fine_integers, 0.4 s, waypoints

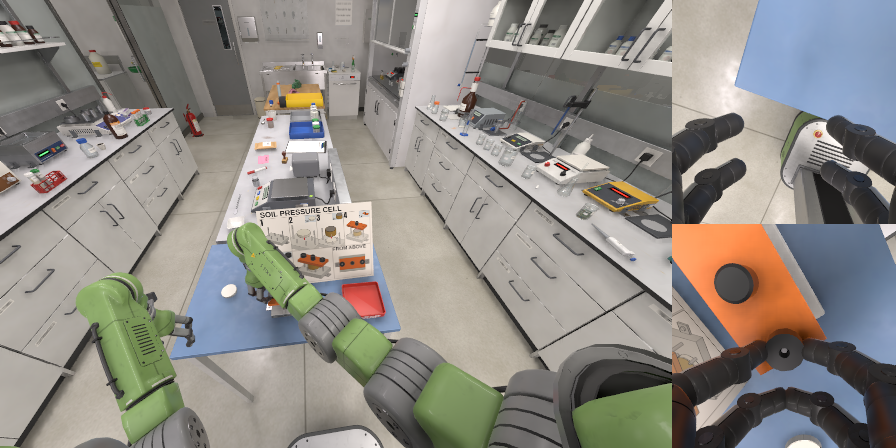R 540 171 93, 0 0 -100, -86 52 0, 19, tips 18 -17 146, 18 18 146, -18 5 141, -18 -4 141. L 399 408 108, 0 0 -100, 33 -94 0, 56, tips 18 37 147, 18 -36 146, -18 -36 146, -18 36 146. Base. Camera 116 -7 773, 73 -9 -68, -12 -99 0
53999,17094,9254,15440,-27328,51,1891,1814,-1672,14551,1842,1819,14572,-1842,529,14105,-1842,-373,14100,39913,40788,10848,30936,5229,-66,5646,1842,3661,14662,1842,-3584,14645,-1842,-3584,14645,-1842,3581,14644,0,0,0

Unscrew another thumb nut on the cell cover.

52396,17200,9372,26167,-17355,51,436,1809,1984,12299,1842,-3230,10920,-1842,-3027,11348,-1842,3173,11333,39927,40777,10845,30937,5228,-70,5679,1842,3634,14616,1842,-3619,14649,-1842,-3619,14649,-1842,3617,14648,10,-5,-2
